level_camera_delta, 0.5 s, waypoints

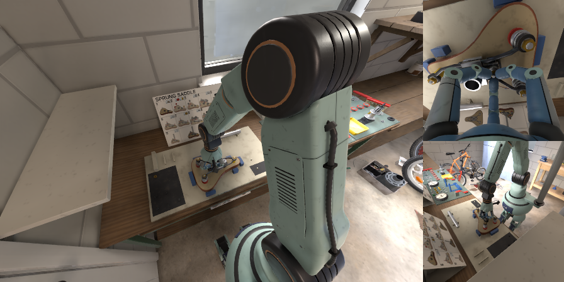R -2 614 349, 0 100 0, -95 -1 32, 9, tips 0 -12 133, 11 6 133, -11 7 133. Base. Head -22 51. Camera 709, 0 77 63, 100 0 0

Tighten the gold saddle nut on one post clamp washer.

R500501500500500500491t500513489i483490484m517490484 E500500
